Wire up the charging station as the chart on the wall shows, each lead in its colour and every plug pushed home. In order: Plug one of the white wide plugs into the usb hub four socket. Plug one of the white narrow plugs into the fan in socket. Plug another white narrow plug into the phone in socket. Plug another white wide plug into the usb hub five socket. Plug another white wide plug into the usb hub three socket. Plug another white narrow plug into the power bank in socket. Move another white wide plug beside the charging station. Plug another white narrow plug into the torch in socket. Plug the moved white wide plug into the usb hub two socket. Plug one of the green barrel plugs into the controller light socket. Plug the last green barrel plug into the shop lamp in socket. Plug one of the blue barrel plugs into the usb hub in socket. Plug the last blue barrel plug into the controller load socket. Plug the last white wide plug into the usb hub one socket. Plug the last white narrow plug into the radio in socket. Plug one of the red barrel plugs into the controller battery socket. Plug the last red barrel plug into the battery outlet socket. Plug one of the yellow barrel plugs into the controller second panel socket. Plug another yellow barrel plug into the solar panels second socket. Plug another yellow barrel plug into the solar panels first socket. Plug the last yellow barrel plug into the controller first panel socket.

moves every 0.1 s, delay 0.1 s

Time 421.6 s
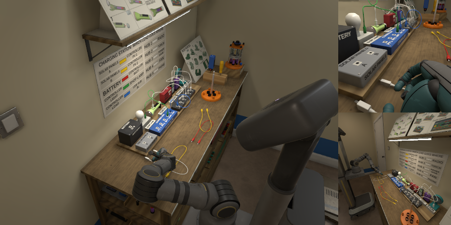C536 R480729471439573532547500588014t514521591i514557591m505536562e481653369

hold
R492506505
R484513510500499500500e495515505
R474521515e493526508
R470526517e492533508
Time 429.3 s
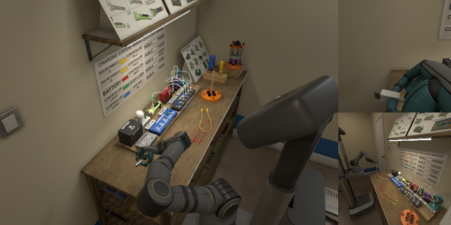C536 R467687421445568451433500575001t513529591i515546593m506538553e488643352

R500493500500498500500t507524484i507477478e504500500
R502482500500496500500e509490502
R503470499499493500500e516478504
R504460499499491500500e523465506
R505456500499490500500e529460508
R505454501500490501500e533460508
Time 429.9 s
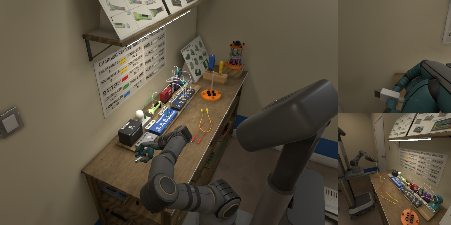C536 R468679420449568448429500570001t514528591i515546593m506538553e492637353

R505453502500490501500e535463509
R505453503500491501500e534467511
R506454505499491500500e532471513
R506454507499491500500e531474516
R507455509499491500500e528479519
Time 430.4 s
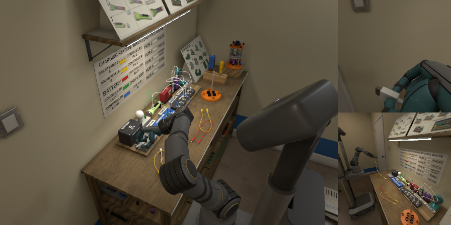C536 R470659420456567441420500559001t516528591i515546593m506538552e506622357

R507455511499491501500e531479522
R508456513500491501500e533481526
R508457515499490501500e534482530
R509457517499490501500e529487533
R509458518499490500500e526491536
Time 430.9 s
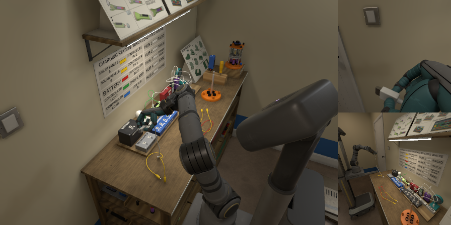C536 R473640424464567435412500548001t516528591i515546593m506538552e520613367

R509457518500490500500e517497536
R509457518500490501500e504503537
R508461517500491501500e494508536
R506469515499492501500e494508533
R504480511e499506525
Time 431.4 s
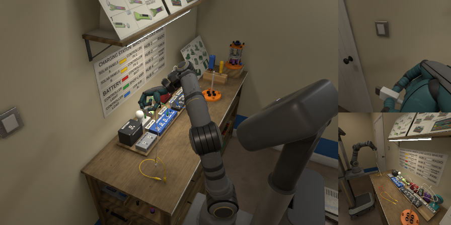C536 R478622431474567430406500535001t516528591i515545593m506538552e525612382

R502489506e502503514
Re502501505
hold
R500500501t502525483
hold
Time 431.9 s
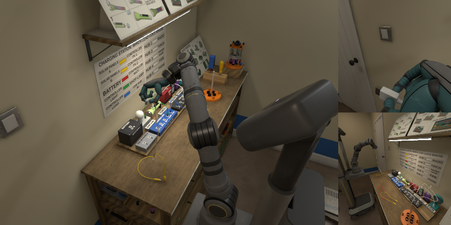C536 R479617434477566428405500530001t516528591i515545593m506538552e525614388

hold
hold
hold
hold
hold
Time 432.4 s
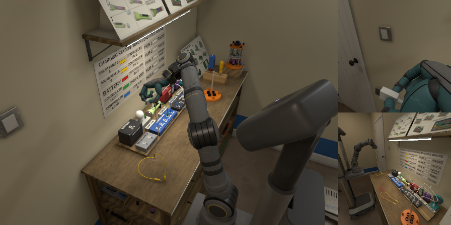C536 R479617434477566428405500530001t516528591i515546593m506538552e525614388

R496499495499498500500
R492499489498497500500e508496495
R488498482497496501500e512495493
R485497477496495501500e514494491
R483496475496494501500
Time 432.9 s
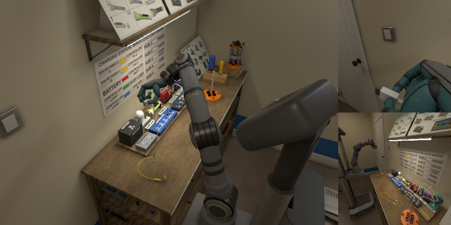C536 R477617431479564426404500528001t516528591i515546593m506538552e527613387

R482497474496494501500
R482498474496494501500
R482499473495494501500
R482500473495494501500
R482502474495494501500
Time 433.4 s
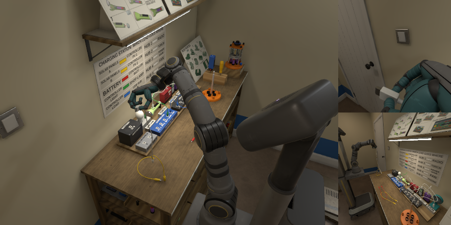C536 R470616420484559421402500519001t516528591i515546593m506538552e530611383

R483503474495494501500
R483504474495493501500
R483505474495493500500
R483505475495493500500
R485504479496495500500
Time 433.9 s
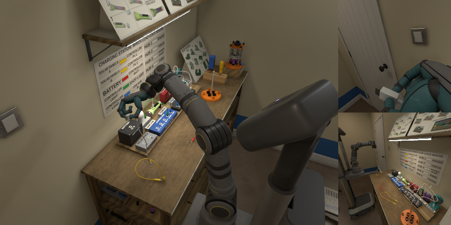C536 R463617408492553416400500510001t516528591i515546593m506538552e531610381

R489503484497496500500t501524483i506477478
hold
hold
R499500500
hold
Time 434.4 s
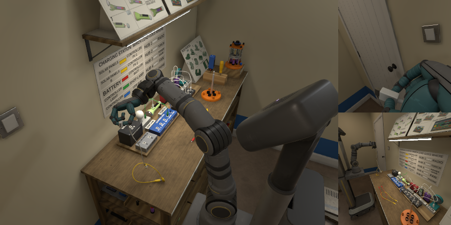C536 R459618402496550413400500504001t515528591i516546593m506538552e531610380

hold
hold
hold
hold
hold
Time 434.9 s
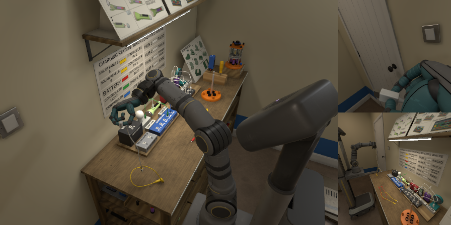C536 R459618402496550413400500504001t514528591i516546593m506538552e531610380

hold
hold
hold
hold
hold
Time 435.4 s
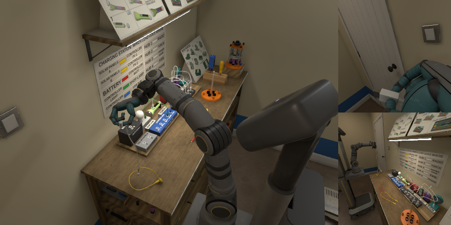C536 R459618402496550413400500504001t514528591i516546593m506538552e531610380

hold
hold
hold
hold
hold
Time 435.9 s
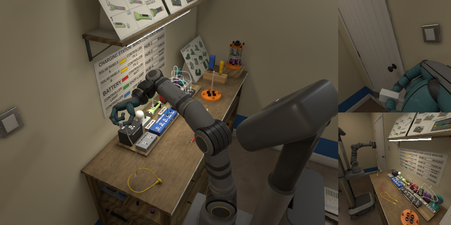C536 R459618402496550413400500504001t514528591i516546593m506538552e531610380

hold
hold
hold
hold
hold
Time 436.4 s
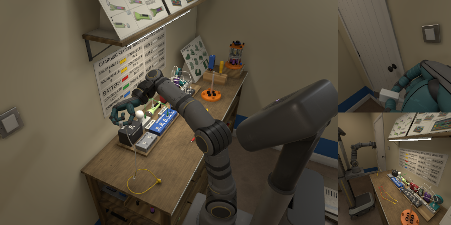C536 R459618402496550413400500504001t514528591i516546593m506538552e531610380

hold
hold
hold
hold
hold
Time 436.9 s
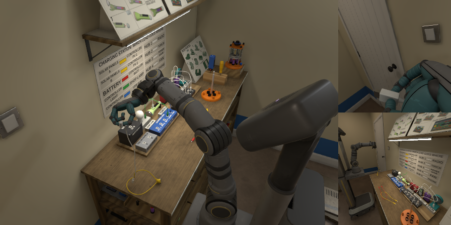C536 R459618402496550413400500504001t514528591i516546593m506538552e531610380

hold
hold
hold
hold
hold
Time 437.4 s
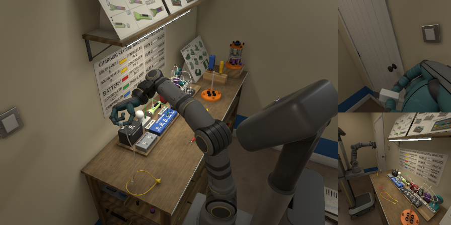C536 R459618402496550413400500504001t514528591i516546593m506538552e531610380

hold
hold
hold
hold
hold
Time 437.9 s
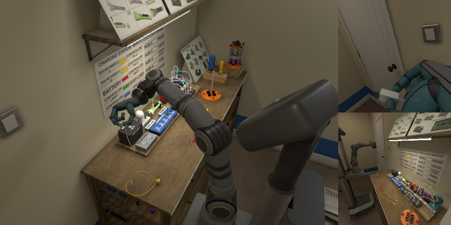C536 R459618402496550413400500504001t514528591i516546593m506538552e531610380

hold
hold
hold
hold
hold
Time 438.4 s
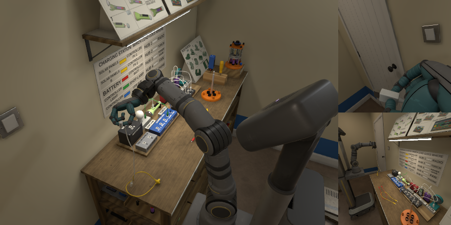C536 R459618402496550413400500504001t514528591i516546593m506538552e531610380

hold
hold
hold
hold
hold
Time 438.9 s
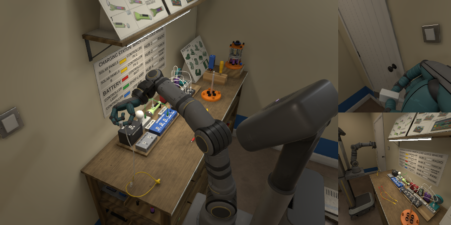C536 R459618402496550413400500504001t514528591i516546593m506538552e531610380

hold
hold
hold
hold
hold
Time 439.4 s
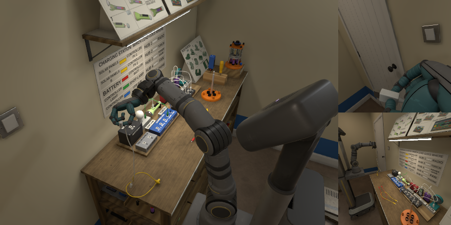C536 R459618402496550413400500504001t514528591i516546593m506538552e531610380

hold
hold
hold
hold
hold
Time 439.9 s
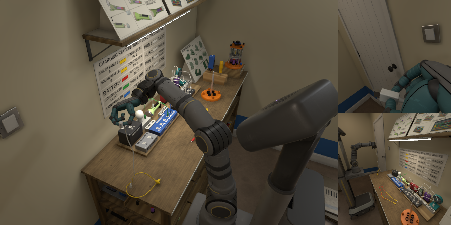C536 R459618402496550413400500504001t514528591i516546593m506538552e531610380

B500499500
B500494500
B500487500
B500478499
B500471499
B500463499
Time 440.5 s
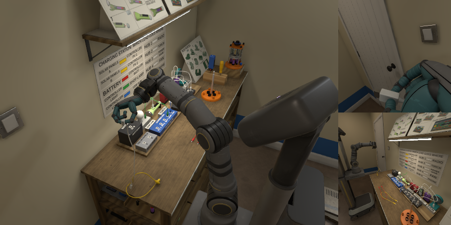C536 R461618406496550413400500504001t514528591i516546593m506538552e533610384

B500456499
B500450499
B500445499
B500439498
B499434498
